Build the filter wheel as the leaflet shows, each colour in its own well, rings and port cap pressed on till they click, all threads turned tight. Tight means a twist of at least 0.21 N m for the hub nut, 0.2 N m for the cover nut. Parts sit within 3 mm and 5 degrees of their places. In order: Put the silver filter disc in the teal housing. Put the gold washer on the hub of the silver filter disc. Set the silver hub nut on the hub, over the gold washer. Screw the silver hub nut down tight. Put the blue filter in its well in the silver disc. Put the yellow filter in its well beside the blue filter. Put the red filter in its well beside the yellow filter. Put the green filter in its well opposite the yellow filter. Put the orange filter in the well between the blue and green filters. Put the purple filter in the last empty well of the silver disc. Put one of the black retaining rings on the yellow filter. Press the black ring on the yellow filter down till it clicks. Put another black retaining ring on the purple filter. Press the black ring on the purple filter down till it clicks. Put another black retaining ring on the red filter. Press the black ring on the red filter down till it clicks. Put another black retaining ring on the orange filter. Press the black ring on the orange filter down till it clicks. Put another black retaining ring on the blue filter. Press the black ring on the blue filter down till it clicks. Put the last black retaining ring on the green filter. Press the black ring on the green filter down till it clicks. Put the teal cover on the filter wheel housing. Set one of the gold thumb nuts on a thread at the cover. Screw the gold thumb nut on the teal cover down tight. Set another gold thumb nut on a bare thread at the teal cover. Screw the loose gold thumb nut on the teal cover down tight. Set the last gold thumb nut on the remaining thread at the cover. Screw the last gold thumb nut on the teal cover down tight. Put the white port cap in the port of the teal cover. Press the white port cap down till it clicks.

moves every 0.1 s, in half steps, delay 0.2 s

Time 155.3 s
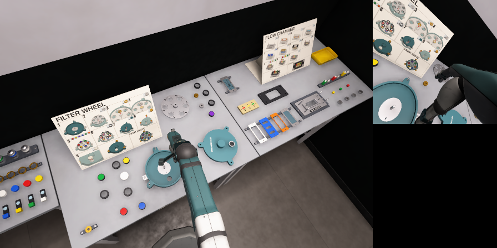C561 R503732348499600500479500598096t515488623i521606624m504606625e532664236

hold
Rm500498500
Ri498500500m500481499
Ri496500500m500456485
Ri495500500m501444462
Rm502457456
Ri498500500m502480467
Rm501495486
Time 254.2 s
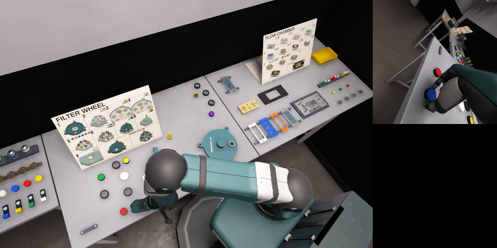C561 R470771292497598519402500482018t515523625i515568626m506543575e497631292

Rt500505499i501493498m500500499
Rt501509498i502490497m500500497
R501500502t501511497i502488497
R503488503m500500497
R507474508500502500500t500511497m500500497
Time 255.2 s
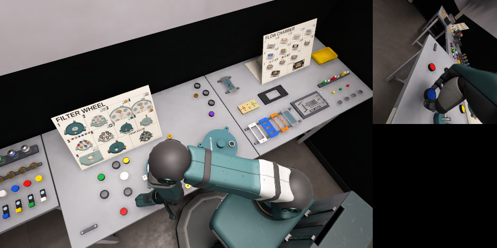C561 R479764301498598518400500491017t515523624i515566626m507544568e499624299

R572488576500526500500t500507499i501493498
R570490577500528500500t501508499i502491498m500501499
R567492574502528499500t501509498m500501498
R560496566502524499500t501511498i501490498
R551500554502522499500t501512498i501489497m500500498
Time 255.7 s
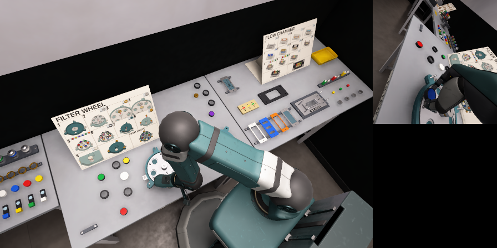C561 R499761321503598518402500518017t515523624i516565626m507545565e505623318

R538504540500516500500t501510498i501490497
R523506528500510500500t501506499i501493498
R512504515t501505499i501495499m500500501
R505502507502502499500t500505499m500500502
Rm500500503
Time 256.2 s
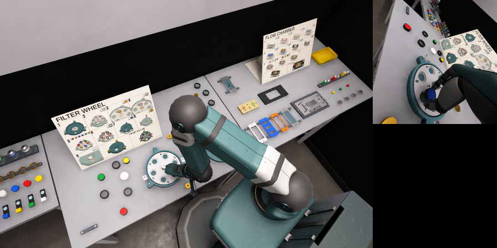C561 R506762329505598518404500529017t516523624i515566626m507545564e509625328

hold
hold
R499508503
R497516503
R498520501
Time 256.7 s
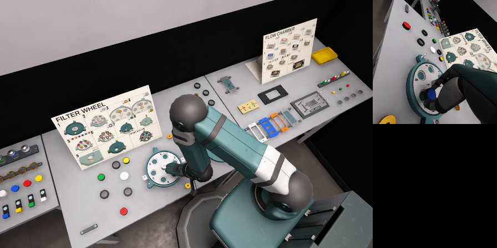C561 R506763329505598518404500529017t515523624i515566626m507544566e510626328

R500520500t500504499i500495499
R500516500t500501500i500498500
R500510500t500499500i500501500
R500506500t500497500i500503500
Rt500495500i500506500
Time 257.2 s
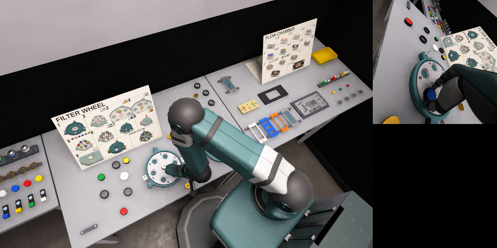C561 R506767329505598518404499529018t515522624i515566626m507544566e509630329

R500504500499500498500t500494500i500511500m500500502
Rt500493500i500512500
Rt500492500i500511500
Rt500492500i500508500m499500505
R502500499
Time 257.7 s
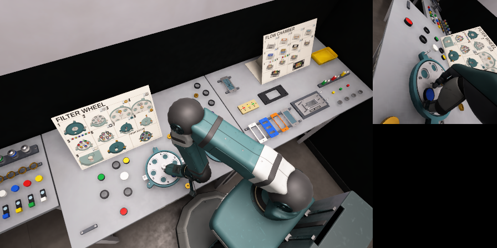C561 R506767330505598518404500529026t515520624i515577625m507544568e509631329

R502488499t500492501m500499505
R502474499t500495501i500501500
R494456502498502501500t500501500i500498500
R482442504496504501500i500497500
R458442513494504502500t500503500
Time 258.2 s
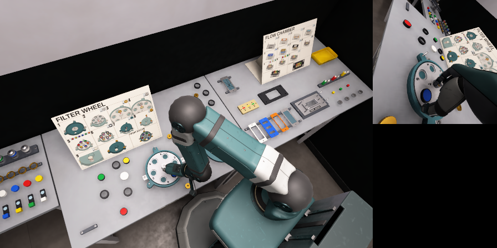C561 R505761330505598518405500530033t515514624i515579625m506543574e510624328

R435450519494504502500
R417468524492504503500
R408488527491506503500
R404504528491508503500
R404514528491508503500
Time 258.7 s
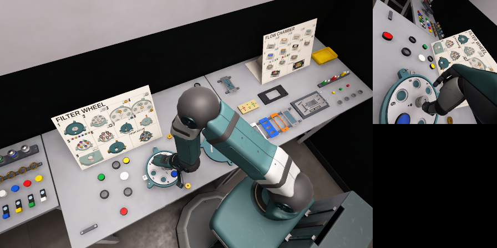C561 R487751335504599511406500534029t515516624i515577625m507543574e514610323

R407522525491508503500
R409526525491508505500
R411530526493508505500
R419532523493506505500
R430532519495504504500
